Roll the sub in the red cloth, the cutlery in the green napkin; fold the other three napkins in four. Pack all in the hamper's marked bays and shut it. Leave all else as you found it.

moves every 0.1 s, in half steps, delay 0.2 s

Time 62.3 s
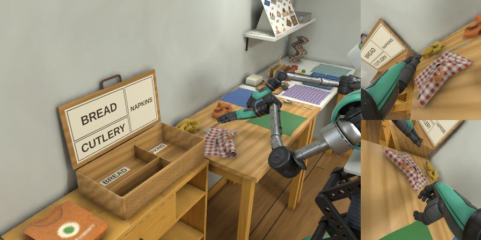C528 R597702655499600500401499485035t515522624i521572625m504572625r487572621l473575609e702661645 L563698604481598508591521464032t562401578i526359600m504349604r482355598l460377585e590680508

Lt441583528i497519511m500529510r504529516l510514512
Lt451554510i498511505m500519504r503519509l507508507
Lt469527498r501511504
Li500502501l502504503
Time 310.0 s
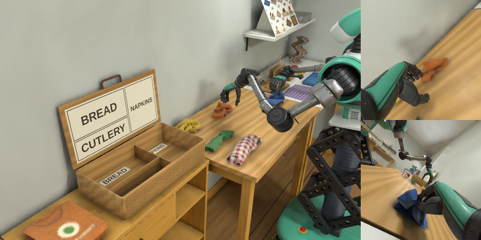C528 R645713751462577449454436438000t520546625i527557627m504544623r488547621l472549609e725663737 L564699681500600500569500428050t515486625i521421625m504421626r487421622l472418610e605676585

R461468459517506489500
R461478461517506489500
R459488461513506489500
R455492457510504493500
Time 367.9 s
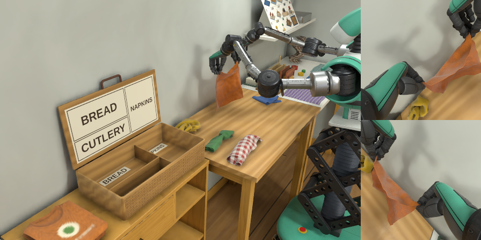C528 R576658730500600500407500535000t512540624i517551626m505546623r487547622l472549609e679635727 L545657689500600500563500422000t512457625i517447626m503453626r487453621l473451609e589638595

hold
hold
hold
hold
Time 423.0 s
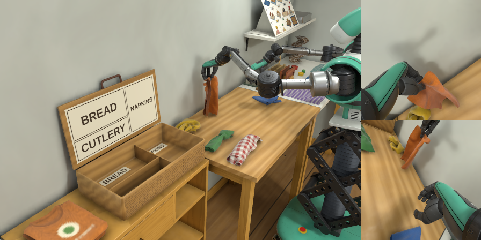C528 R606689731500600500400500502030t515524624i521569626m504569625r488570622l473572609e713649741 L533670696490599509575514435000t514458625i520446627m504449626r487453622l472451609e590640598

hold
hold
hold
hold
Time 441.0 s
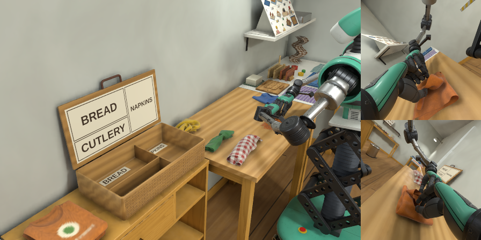C528 R635719674468588464442452434002t515537625i521556626m505553624r488557622l472559609e735662737 L623716664532584544452554431022t515472625i521434626m504436624r488434621l472433609e609669549

R483502481m499508502 L497496484490502507500m501488503
R480502475m499508502 L494496478490502507500
R476502472m499508502 L492494475491504509500
R474502470m498508502e458502501 L488494471491504509500
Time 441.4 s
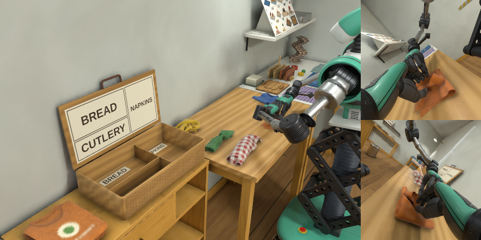C528 R633719671468588464442452434003t515537625i521556626m504555625r488557621l472559609e731663737 L620716661529587541451550429023t515472625i521434626m504434625r488434621l472433609e607665547

R474504468e454500501 L488492471489504509500m501491502
R472504468e452500500 L486490469489504509500
R472504468r499501500e454500497 L486490467491504509500m501492502
R472504470e454498497 L486488467490504507500
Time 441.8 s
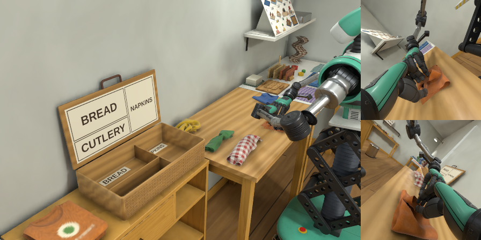C528 R628720664468588464442452434005t515537625i521556626m504558626r488556621l472559609e724664736 L615715654524591533448541425023t515472625i521434626m504433626r488434621l472433609e607660543

R474504472m499503501e454496497 L488486471490504507500m501492502
R476504474500500498500e458494497 L488484475489500509500m501493502
R476502476m500501501e460494497 L486480477489498509500m501494501
R478502478m500500501r501500501 L484472479487496509500
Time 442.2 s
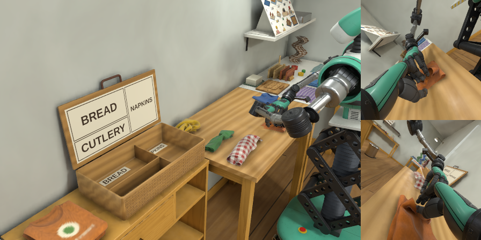C528 R624720658468588465443452433006t515537625i521556626m503560626r487557621l472559609e717664736 L610714648520594528446534423023t515472625i521435626m504433626r488434621l472433609e606654539

R480504475m500498500 L483466483487494509500m501495500
R480502475m500498499 L479464486487494511500m501497500
R482502477m500498499r500501500 L477466486487494509500
R489498487m500498499 L483478491m501500500
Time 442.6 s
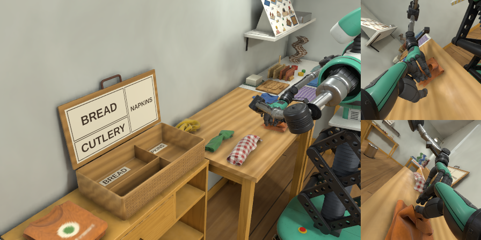C528 R620720654468588464442452434005t515537625i521556626m504560627r488556622l472559609e710664734 L606708643513597520448523418024t515472625i521435626m505430626r488434621l472432609e606648537

Rm500498499 L494490496496498502500m499505499
R500500500 Lm499506499
hold
hold
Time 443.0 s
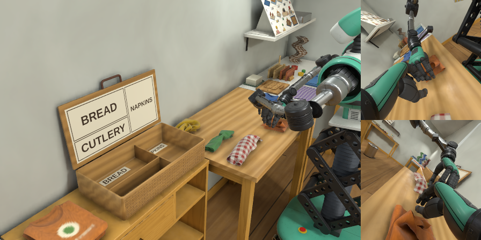C528 R618720651469588465442453434004t515537625i521556626m504557625r488557622l472559609e707663734 L603705641509598515449517415024t515472625i521435626m505432626r488434621l472432609e606646536

L500500500
R502482500504500498500t500495500i500505500m500505500r500504499l500505500e492480507
R502450500509498491500t500490500i500511500m500510500r500508499l500509500e489462515
R504430502513498489500t500488500i500512500m500511500r500509500l500509500
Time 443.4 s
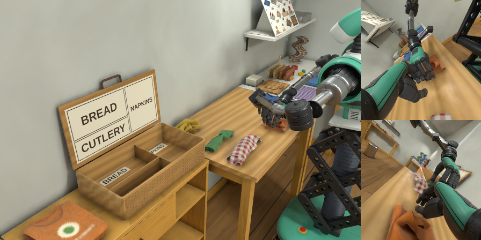C528 R618718651470589466441455433009t515535625i521559626m504560625r488560621l472562609e706662735 L603705641509599515449517415022t515472625i521435626m504435625r488434621l472432609e606646536

R502434504515500489500m500510501l500508500
R503448508513506489500m500510501r500508500
R503464512509512489500m500509501r499509500 Li501496500m500498500
R505474520507518489500m500509501r499509500 Li501496500m500498500
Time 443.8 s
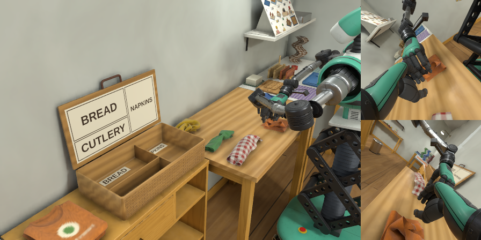C528 R620708653477594474438466430027t515525625i521569626m505565625r488566621l472571609e705655737 L602704642509598516450518415021t515472625i520437625m504435625r488434621l472432609e606646536

R508482527507522489500
R515486535505522488500m499504500 Li501496501
R521490541505520488500m499499500r500500501 L502500500500502502500i500499500
R524490550507520489500m500496500r500497500 Li500501500m500501500
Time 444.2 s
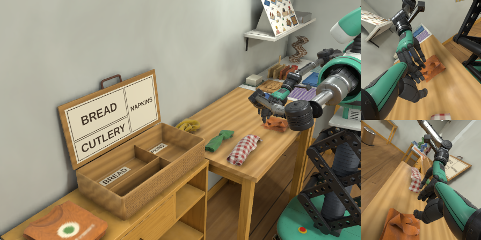C528 R622704659481597483425474439032t515524625i521569626m504574626r487574621l472571609e710654739 L603705641509598515450518415024t515472625i521433626m504434625r488434621l472432609e606646536

R526494556507520489500r500496500 Li500502500
R529494562507520489500e547474515
R533494570507520489500e553470514
R536496576507520489500e559470512
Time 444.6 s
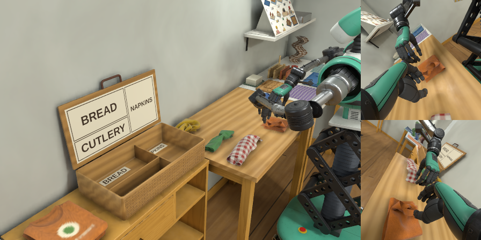C528 R628703672486598490415483450030t515524625i521569626m504570626r487570621l472571609e719650741 L603705641509598515449518416022t515472625i521434626m504435625r488434621l472432609e606646536

R536498582507520489500
R539496587507520489500
R543498593507520489500
R536500574505516492500
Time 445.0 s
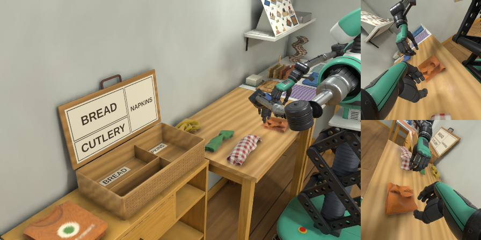C528 R637702690492600496408491463030t515524625i521569626m504570626r487570621l472571609e732644743 L603705641509598515449518416022t515472625i521434626m504435625r488434621l472432609e606646536

R517500537
hold
hold
hold
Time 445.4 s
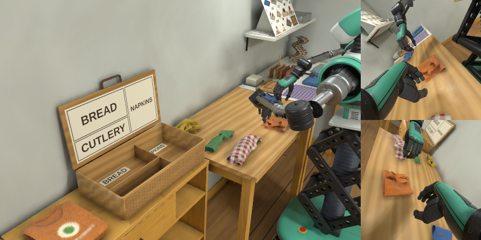C528 R641702697495600498406494467030t515524625i521569626m504570626r487570621l472571609e740642743 L603705641509598515449518416022t515472625i521434626m504435625r488434621l472432609e606646536

hold
L521500518494502504500t500502500i500498500m500497500r500498500l500497500
L543500537488504507500t500508500i500492500m500492500r500492500l500491500
L553502544485506509500t500513500i500487500m500487500r500488500l500487500
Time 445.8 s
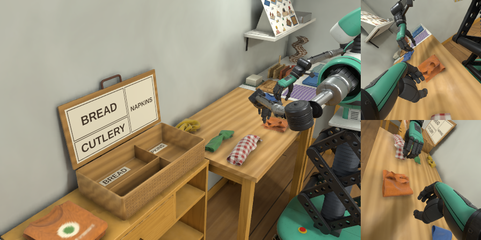C528 R640702697495600498406495467030t515524625i521569626m504570626r487570621l472571609e740642743 L605705643508599514449516416023t515472625i521434626m504434625r488433621l472432609e606647537

L547502541485506511500t500516500i500484500m500484500r500487500l500484500
L545504537485504511500t500516500i500484500m500484500r500485500l500485499
L541506533487504511500r500488500
L536508529487504509500e482520553
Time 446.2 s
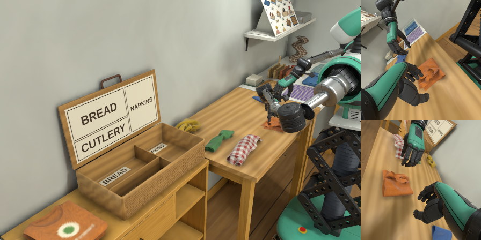C528 R640702697495600498406495467030t515524625i521569626m504570626r487570621l472571609e740642743 L616706652500600501445501417064t515492625i521413626m504413625r488414622l472410609e601655547

L532508526487506509500
L526510522487506509500
L521512516487504509500
L517520513
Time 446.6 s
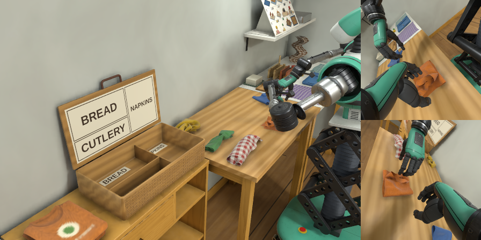C528 R640702697495600498406495467030t515524625i521569626m504570626r487570621l472571609e740641743 L621708657494599491442489419070t515496625i521411626m504411625r488410621l472409608e598659558

L515530509
L512540505500500500500
L510544503
L506538504
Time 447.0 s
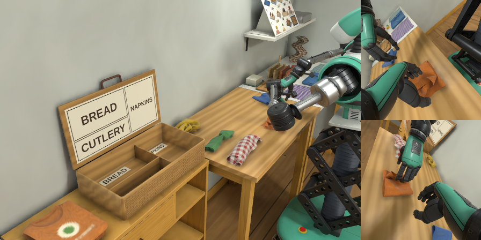C528 R640702697495600498406495467030t515524625i521569626m504570626r487570621l472571609e740642743 L624714658492599489442486420070t515496625i521411626m504411625r488410621l472409608e598662563

L506528502
L502516496
L499506490
L495502484
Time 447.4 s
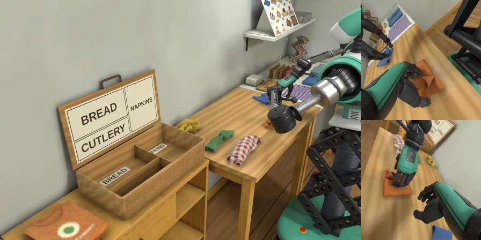C528 R640702697495600498406495467030t515524625i521569626m504570626r487570621l472571609e740642743 L625720658492599489442486420070t515496625i521411626m504411625r488410621l472409608e599665563

L490500479
L486500475
L486500473
L486500471
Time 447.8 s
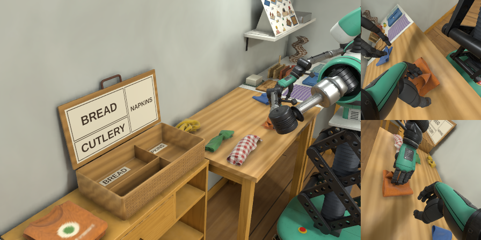C528 R640702697495600498406495467030t515524625i521569626m504570626r487570621l472571609e740641743 L623720654492599489442486420070t515496625i521411626m504411625r488410621l472409608e600663559

L486500471
L488500473
L488500473
L488500471
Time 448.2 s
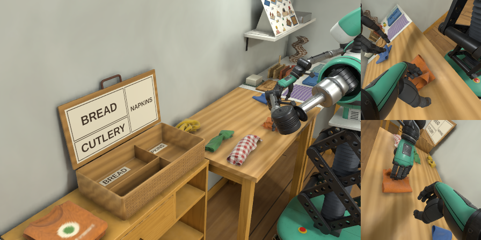C528 R640702697495600498406495467030t515524625i521569626m504570626r487570621l472571609e740642743 L620721648492599489442486420070t515496625i521411626m504410625r488410621l472409608e601660553

L488500469
L488500469
L488500471
L488500475
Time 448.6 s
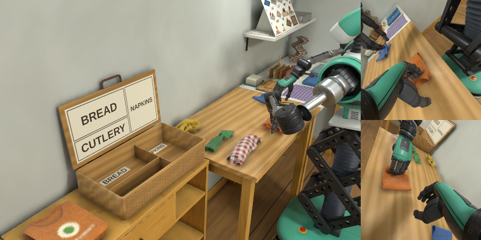C528 R640702697495600498406495467030t515524625i521569626m504570626r487570621l472571609e740642743 L617721641492599489442486420070t515496625i521411626m504410625r488410621l472409608e602656547

L489498481
L487484489
L484468497
L478446506
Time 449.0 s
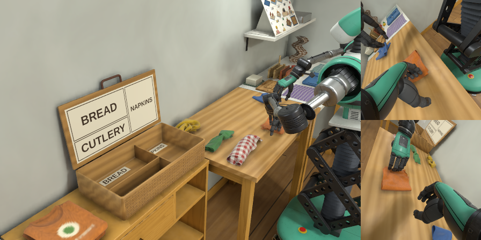C528 R640702697495600498406495467030t515524625i521569626m504570626r487570621l472571609e740642743 L615719638492599489442486420070t515496625i521411626m504410625r488410621l472409608e603653543

L477436510
L484454507
L494482502
hold
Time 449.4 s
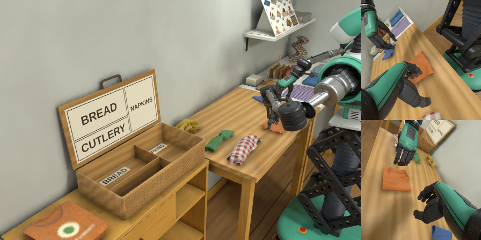C528 R640702697495600498406495467030t515524625i521569626m504570626r487570621l472571609e740641743 L611709639492599489442486420070t515496625i521411626m504410625r488410621l472409608e602650544

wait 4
L500502500
hold
hold
hold
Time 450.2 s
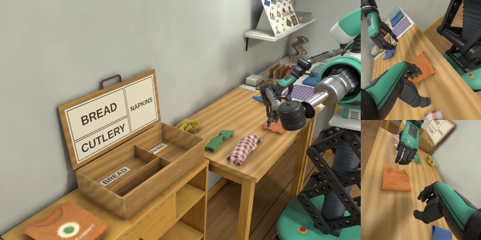C528 R640702697495600498406495467030t515524625i521569626m504570626r487570621l472571609e740642743 L611709639492599489442486420070t515496625i521411626m504410625r488410621l472409608e602650544

R491494509500504498500 L472484502502488500500t500495500i500504500m500506500r500506500l500508501
R479488516500508498500 L444468502506474500500t500490500i500510500m500511500r500511500
R471486518502510498500 L430460503508466497500t500489500i500511500m500511500r500511500l500507500
R471488518502510498500 L430464503508466497500t500497500i500504500m500505500r500505500l500505500
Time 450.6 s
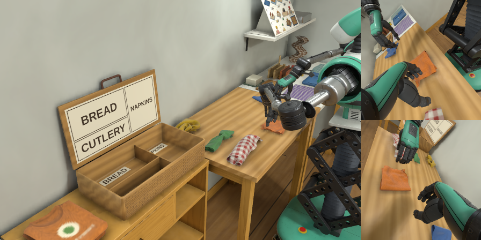C528 R638700699496600499404495471030t515524625i521569626m504570626r487570621l472571609e738641743 L604705640494599491452489413055t515489625i521418626m504419625r488418622l472416609e602648542

R473488518502510498500 L430466501508466497500t500498500i500503500m500503500r500503500
R473488520500510498500 L430468499508466497500m500501500
R473488520500510498500 L430474497508466497500t501491499i499506499m500503499
R473490520500510496500 L428478499508466497500t500499500i500501500m500501500
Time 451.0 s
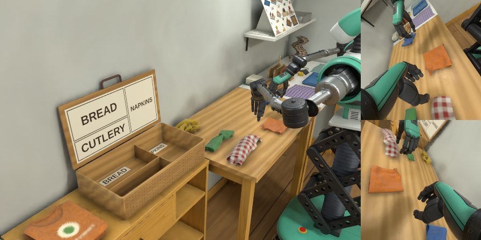C528 R632698703498600499403497478030t515524625i521569626m504570626r487570621l472571609e733642743 L589698640498600495474495404047t515485625i521423626m504423625r488423622l472420609e603645539

R471494520502510496500 L428486497506466498500t499500500
R469494518502510498500 L425490495506466500500t499502500m500499500e498488500
R471494518502508500500 L425496495506466502500
R471494520500508500500e478494502 L425496495504466502500
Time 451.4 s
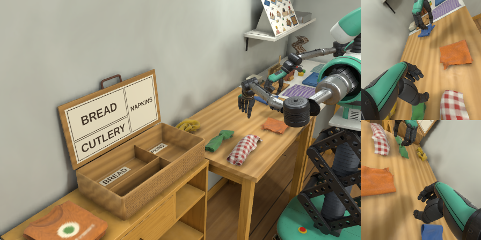C528 R627697707500600500401500484030t515524625i521569626m504570626r487570621l472571609e728642744 L576695640500600499495499400044t515483624i521423626m504424625r488423622l472420609e604643538

R471496518500506500500 L429500493504466502500
R469496518500506500500 L427500493502466504500
R467496516500506500500 L425500491502466504500
R467498516500508500500 L423500492504466502500
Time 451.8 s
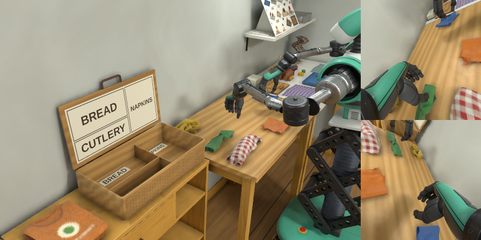C528 R620696711500600500401500489030t515524625i521569626m504570626r487570621l472571609e723641744 L559695638499600502523502403045t515483624i521423626m504423625r488423622l472420609e603643539

R467498516500508502500 L423500490504466502500
R465496517500508502500 L423500490502466504500
R465496515500506500500 L423500488502466504500
R463498513500506500500 L423500488504466504500
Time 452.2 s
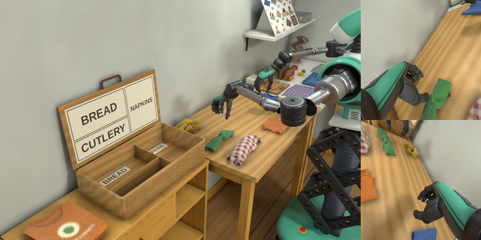C528 R614696714500600500400500494030t515524625i521569626m504570626r487570621l472571609e717642743 L544695637498600504544504410045t515483624i521423626m504423625r488423622l472420609e601645542

R463498515502506500500 L421502486504466502500
R463498515502508502500 L421502484502466502500
R463498515500508502500 L421502484502466504500
R465498513500506500500 L427502485502468504500
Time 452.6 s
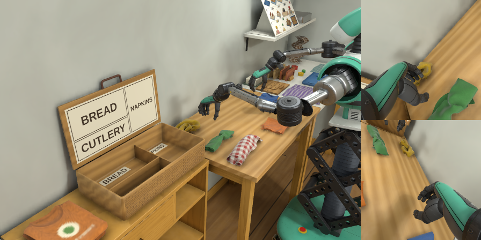C528 R606696717500600500400500499030t515524625i521569626m504570626r487570621l472571609e711643742 L528696634496600506564507424045t515483624i521423626m504423625r488423622l472420609e599647547

R479498508500504500500e480494495 L453502489500478502500
L482500495500492502500
hold
L504500500
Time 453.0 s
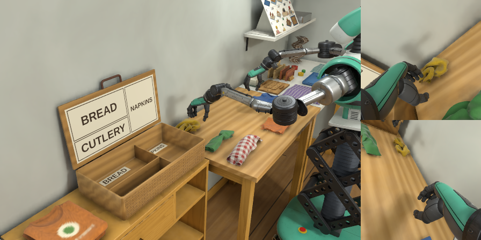C528 R601696719500600500400500502030t515524625i521569626m504570626r487570621l472571609e706642741 L517696632494600506575508435045t515483624i521423626m504423625r488423622l472420609e597648552

hold
hold
L501510534498502498500t500495500i500506499m500504500r500505500l500505500
R500500500 L503518566496504496500
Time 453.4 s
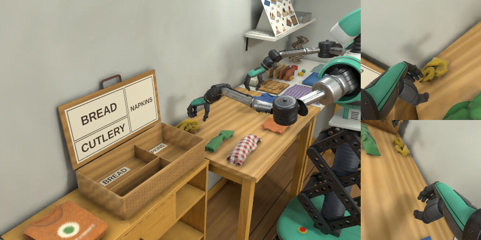C528 R601696719500600500400500502030t515524625i521569626m504570626r487570621l472571609e707642741 L517696632493600506575509434045t515483624i521423626m504423625r488423622l472420609e597649551

L504526580496506496500t500495500i500505500m500504500r500505500l500505500e479514568
L503526574496506496500i499500500m501500500
L503528564496506496500t501489498i499505499m500502500
L502530554496506496500t500499500i500501500m500500501
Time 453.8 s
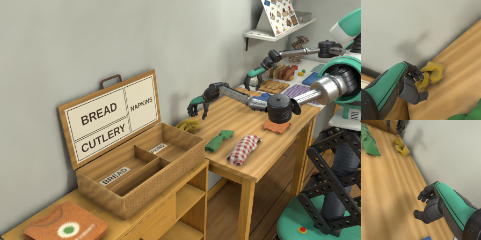C528 R601696719500600500400500502030t515524625i521569626m504570626r487570621l472571609e707642741 L518702647497600503572504431034t515477624i521429625m504427625r488429622l472427609e593651564

L501532542496506496500t501493499i500504500m500503500
L500532532498506498500t500504501i500498501m500502500
L500534522
L497536516500500500500
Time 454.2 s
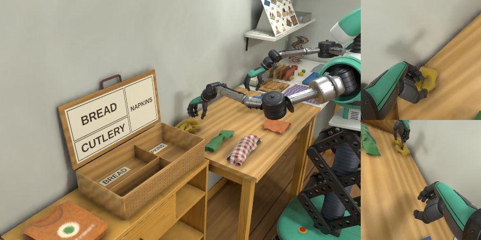C528 R601696719500600500400500502030t515524625i521569626m504570626r487570621l472571609e707642741 L518708655500600500570500428026t515472624i521432625m504429625r488429622l472427609e592654575

L499540512
L499542508
L498544506
L498542504
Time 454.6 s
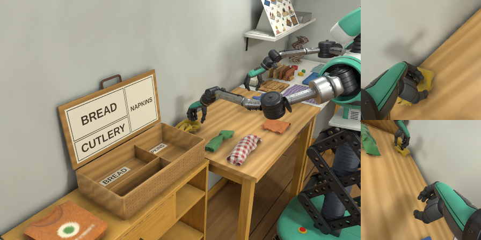C528 R601696719500600500400500502030t515524625i521569626m504570626r487570621l472571609e707642741 L518716658500600500570500428031t515476624i521430626m504430625r488429622l472427609e593657580

L500528502
hold
hold
hold
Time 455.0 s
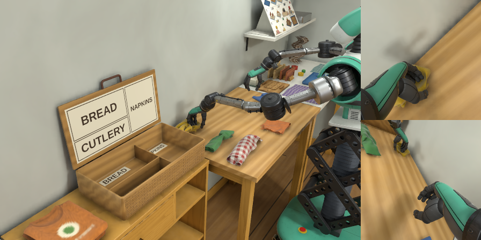C528 R601696719500600500400500502030t515524625i521569626m504570626r487570621l472571609e707642741 L518722658500600500570500428031t515476624i521430626m504430625r488429622l472427609e594659583

hold
hold
L500498500
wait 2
L500498500t500495500i500506500m500505500r500505500l500505500
hold
Lt500495500i500506500m500505500r500505500l500505500
Lt500495500i500506500m500505500r500505500l500505500
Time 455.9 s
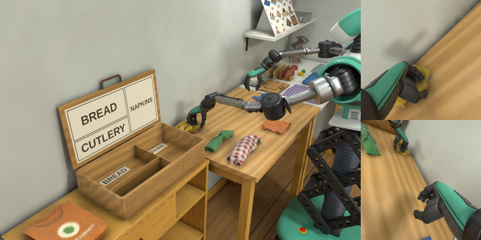C528 R601696719500600500400500502030t515524625i521569626m504570626r487570621l472571609e707642741 L518722658500600500570500428023t515473625i521434626m504434625r488433622l472431609e594659583

Li500506500m500505500r500505500l500505500
Lt500495500i500506500m500505500r500505500l501506500
Lt500495500i500507500m500505500r500505500l501506500
Lt500495500i500507500m500505500r500505500l500505500
